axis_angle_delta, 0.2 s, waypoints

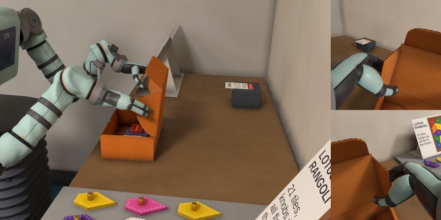R 579 -100 162, 50 65 -57, 80 -61 0, 41, tips 13 14 104, 18 69 104, 4 65 105. L 569 117 162, 56 -60 -57, -73 -68 0, 41, tips 13 -14 105, 18 -69 104, 4 -66 105. Base. Camera 772 -1045 556, -12 92 -38, 99 13 2

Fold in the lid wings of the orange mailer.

right position: -1.3 -1.3 0.2; rotation: 0.05 0.51 0.86 0.1; gripper: 3.9; thumb: -0.1 -0.1 0.0; index: -0.1 -0.4 0.0; middle: -0.1 0.0 -0.1
left position: -1.4 1.4 0.2; rotation: 0.23 0.21 -0.95 0.1; gripper: 4.0; thumb: 0.1 0.0 0.0; index: 0.0 0.4 0.1; middle: 0.0 0.0 -0.1
